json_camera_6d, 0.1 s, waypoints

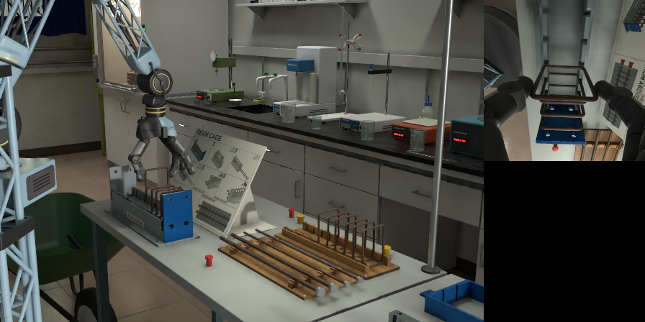R -259 35 1823, -1 97 26, 83 -13 54, 76, tips 0 -51 176, 30 103 172, 0 48 178, -30 103 172. Base. Camera 621, 0 -97 -23
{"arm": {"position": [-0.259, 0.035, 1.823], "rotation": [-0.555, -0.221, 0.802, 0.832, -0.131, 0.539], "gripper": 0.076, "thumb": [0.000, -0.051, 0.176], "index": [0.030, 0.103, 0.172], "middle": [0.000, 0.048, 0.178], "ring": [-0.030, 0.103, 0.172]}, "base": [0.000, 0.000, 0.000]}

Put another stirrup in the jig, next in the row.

{"arm": {"position": [-0.259, 0.045, 1.825], "rotation": [-0.555, -0.223, 0.802, 0.832, -0.131, 0.539], "gripper": 0.061, "thumb": [0.000, -0.046, 0.176], "index": [0.030, 0.103, 0.172], "middle": [0.000, 0.042, 0.178], "ring": [-0.030, 0.102, 0.173]}, "base": [0.000, 0.000, 0.000]}
